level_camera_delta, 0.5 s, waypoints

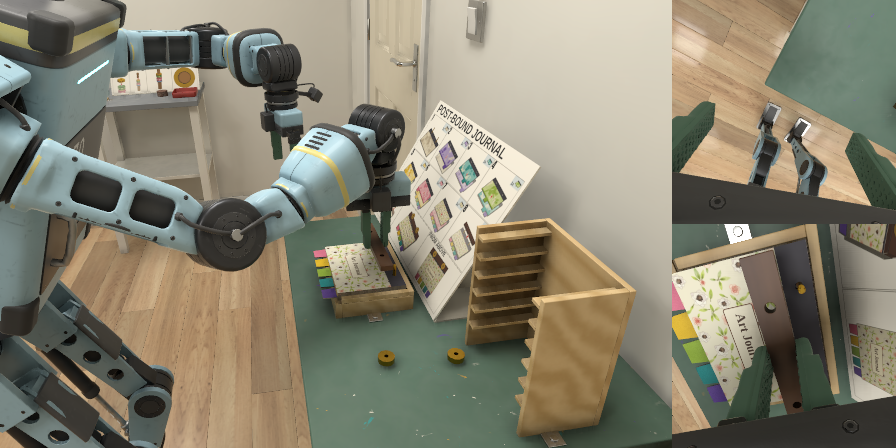R 56 449 802, -1 100 0, 99 1 16, 21. L -120 383 1041, 0 100 0, 42 0 -91, 110. Base. Camera 543, -2 46 89, 100 3 0

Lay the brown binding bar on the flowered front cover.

R508503502500500500479 L500500500 B500500500
